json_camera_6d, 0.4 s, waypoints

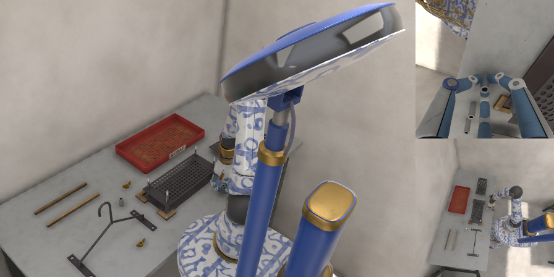R 61 197 1550, -7 79 62, -65 -50 57, 11, tips 0 -13 146, 12 7 146, -11 7 146. Base. Camera 1130, 7 -79 -61
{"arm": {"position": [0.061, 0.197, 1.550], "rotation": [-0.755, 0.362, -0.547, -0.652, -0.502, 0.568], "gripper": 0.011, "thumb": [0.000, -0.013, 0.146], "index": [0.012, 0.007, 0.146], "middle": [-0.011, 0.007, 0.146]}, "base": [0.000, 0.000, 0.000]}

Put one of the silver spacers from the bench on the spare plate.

{"arm": {"position": [0.014, 0.168, 1.496], "rotation": [-0.755, 0.362, -0.547, -0.652, -0.502, 0.568], "gripper": 0.000, "thumb": [0.000, -0.006, 0.143], "index": [0.002, 0.000, 0.140], "middle": [-0.002, 0.001, 0.140]}, "base": [0.000, 0.000, 0.000]}
